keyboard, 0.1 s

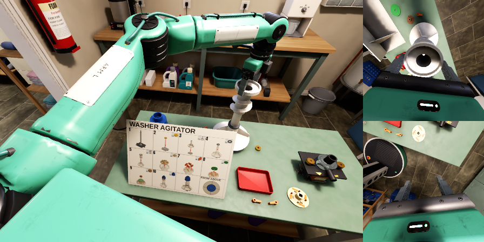R 546 361 69, -1 100 0, 94 1 34, 70. L 265 358 522, -1 100 -1, 72 1 70, 97. Base. Camera 701, 0 73 68, 100 0 0

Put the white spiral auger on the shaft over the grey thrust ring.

L> f15 x6
